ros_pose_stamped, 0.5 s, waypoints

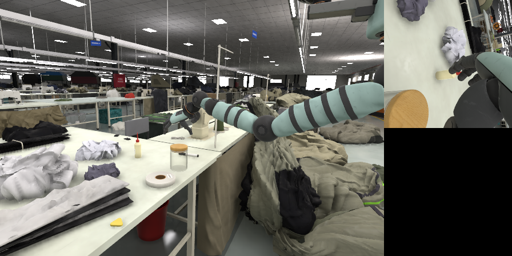R 776 -191 210, 21 -48 -85, 93 36 3, 96, tips 15 -21 118, 27 115 119, 5 116 120, -17 116 116, -42 111 97. Base. Camera 210 731 453, 46 -87 -20, -88 -47 2
pose: {position: {x: 0.7762, y: -0.1911, z: 0.2096}, orientation: {x: 0.546, y: 0.791, z: -0.143, w: 0.234}}
gripper: {position: 0.0960}
thumb: {thumb_x: 0.0151, thumb_y: -0.0211, thumb_z: 0.1180}
index: {index_x: 0.0270, index_y: 0.1147, index_z: 0.1190}
middle: {middle_x: 0.0050, middle_y: 0.1156, middle_z: 0.1203}
ring: {ring_x: -0.0171, ring_y: 0.1160, ring_z: 0.1161}
little: {little_x: -0.0417, little_y: 0.1108, little_z: 0.0971}
base: {forward: 0.0000, left: 0.0000, turn_left: 0.000}

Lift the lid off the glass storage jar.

pose: {position: {x: 0.7762, y: -0.1906, z: 0.1787}, orientation: {x: 0.546, y: 0.791, z: -0.143, w: 0.234}}
thumb: {thumb_x: 0.0153, thumb_y: -0.0213, thumb_z: 0.1178}
index: {index_x: 0.0269, index_y: 0.1150, index_z: 0.1185}
middle: {middle_x: 0.0050, middle_y: 0.1155, middle_z: 0.1205}
ring: {ring_x: -0.0174, ring_y: 0.1158, ring_z: 0.1162}
little: {little_x: -0.0415, little_y: 0.1104, little_z: 0.0969}
base: {forward: 0.0000, left: 0.0001, turn_left: 0.000}
